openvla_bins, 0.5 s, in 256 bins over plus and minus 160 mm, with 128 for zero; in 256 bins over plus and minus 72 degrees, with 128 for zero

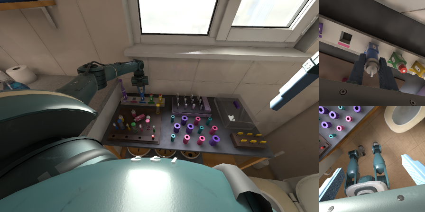R 267 17 171, 0 69 73, 85 39 -36, 110. L -132 -106 794, 0 68 74, 100 -6 6, 25. Base. Head 32 47. Camera 604, 0 -69 -73

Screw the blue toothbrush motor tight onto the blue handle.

128 128 128 128 128 128 255 128 128 128 128 200 206 46 128 128 128 128 128
